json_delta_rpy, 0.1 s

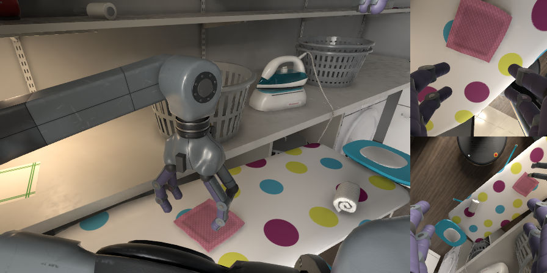R 449 -53 465, 0 0 -100, 0 100 0, 151, tips 22 -87 176, 22 87 176, -22 87 176, -22 -87 176. L 394 284 87, -1 0 -100, -24 -97 0, 92, tips 22 56 176, 22 -55 176, -22 -55 176, -22 55 176. Camera 15 187 464, 86 17 -47, 19 -98 -1

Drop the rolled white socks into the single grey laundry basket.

{"left": {"position": {"x": 3.8, "y": -5.7, "z": 1.1}}}
